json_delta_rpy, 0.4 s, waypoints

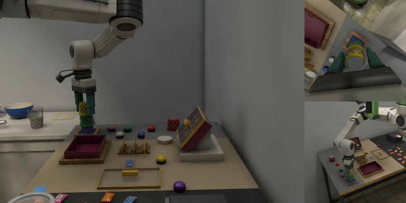R 498 336 97, 0 0 -100, -69 72 0, 66. Base. Camera 763 -892 403, -1 97 -22, 100 0 -3

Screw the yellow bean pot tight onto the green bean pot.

{"arm": {"position": {"x": 0.2, "y": -0.1, "z": 0.1}, "rotation": {"roll": -0.1, "pitch": 0.0, "yaw": 50.8}}}
